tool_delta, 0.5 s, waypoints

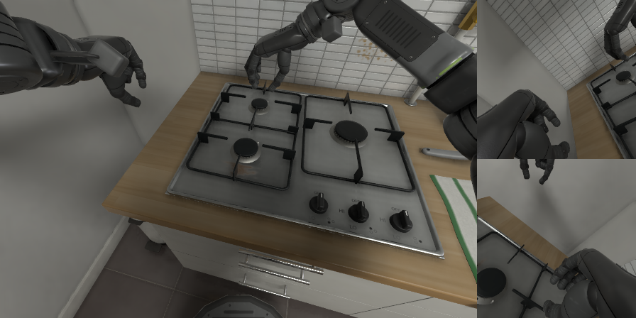R 62 276 472, -12 99 4, -96 -13 24, 25, tips 15 27 124, 21 67 125, 4 67 125, -12 68 121, -27 69 110. L -188 221 353, 5 94 35, -13 35 -93, 14, tips 15 -26 124, 15 -67 125, 7 -43 74, -10 -40 66, -22 -40 59. Base. Head 0 45. Camera 611, 0 76 65, 100 0 0

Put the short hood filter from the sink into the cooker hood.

R525455477493491541501t500500500m500500500l500500500 L501500500500500500501t500500500i499500500m500501499r500500500l500500500 B500500500
